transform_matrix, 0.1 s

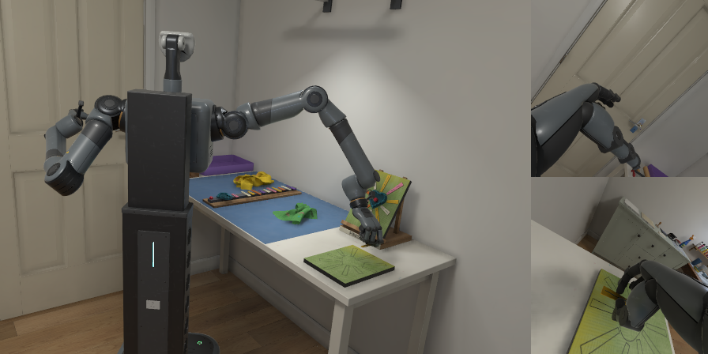R -33 -732 66, -1 -1 -100, -90 -44 1, 0, tips 17 36 108, 25 59 109, 6 45 64, -13 42 57. L 365 421 381, 91 -40 -12, -41 -90 -11, 96, tips 17 13 122, 29 -106 123, 6 -107 125, -18 -107 121. Camera -1472 -352 683, 96 0 -27, 3 -100 8
right matrix: 0.440 -0.898 -0.006 -0.033 -0.898 -0.440 -0.013 -0.732 0.009 0.011 -1.000 0.066; gripper: 0.000; thumb: 0.017 0.036 0.108; index: 0.025 0.059 0.109; middle: 0.006 0.045 0.064; ring: -0.013 0.042 0.057
left matrix: 0.063 -0.413 0.909 0.365 -0.146 -0.905 -0.401 0.421 0.987 -0.107 -0.118 0.381; gripper: 0.096; thumb: 0.017 0.013 0.122; index: 0.029 -0.106 0.123; middle: 0.006 -0.107 0.125; ring: -0.018 -0.107 0.121

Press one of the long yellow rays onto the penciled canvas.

right matrix: 0.440 -0.898 -0.006 -0.034 -0.898 -0.440 -0.014 -0.732 0.010 0.012 -1.000 0.065; thumb: 0.018 0.042 0.105; index: 0.025 0.053 0.106; ring: -0.013 0.041 0.058
left matrix: 0.064 -0.410 0.910 0.365 -0.145 -0.906 -0.398 0.422 0.987 -0.107 -0.117 0.381
